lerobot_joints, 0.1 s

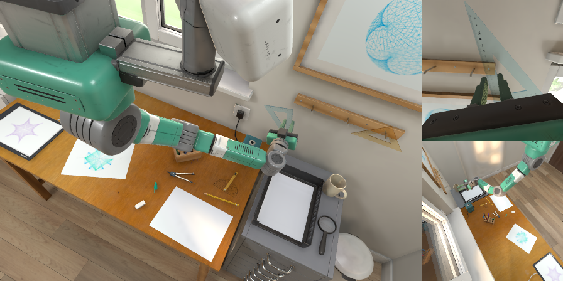R joints 103 -40 -97 72 52 -76 65, 456 491 1070, 16 99 0, -95 15 -28, 22. Torso joints 428. Base. Camera 285 -285 1826, -11 60 -79, 95 28 8
{"j1.pos": 102.5, "j2.pos": -40.2, "j3.pos": -97.3, "j4.pos": 72.0, "j5.pos": 52.0, "j6.pos": -76.4, "j7.pos": 64.6, "grip.pos": 20, "t1.pos": 428.4, "forward.pos": 0.0, "left.pos": 0.0, "turn_left.pos": 0.0}

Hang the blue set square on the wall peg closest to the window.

{"j1.pos": 102.5, "j2.pos": -40.1, "j3.pos": -97.3, "j4.pos": 72.0, "j5.pos": 52.0, "j6.pos": -76.4, "j7.pos": 64.6, "grip.pos": 17, "t1.pos": 428.4, "forward.pos": 37.5, "left.pos": -5.8, "turn_left.pos": 0.6}
